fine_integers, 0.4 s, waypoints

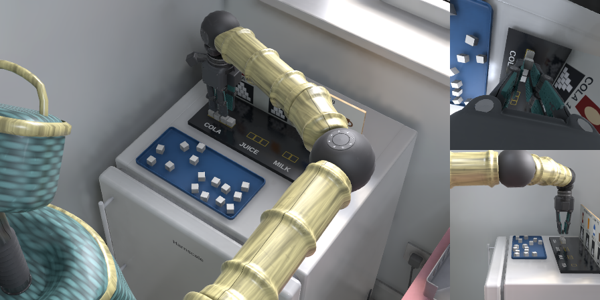R 807 197 922, 0 -1 -100, 100 -1 0, 16. Base. Camera -217 -559 2236, 53 38 -76, 59 -81 0
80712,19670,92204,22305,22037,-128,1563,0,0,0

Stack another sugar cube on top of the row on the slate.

80842,19731,91838,22293,22008,-56,1376,23,0,3
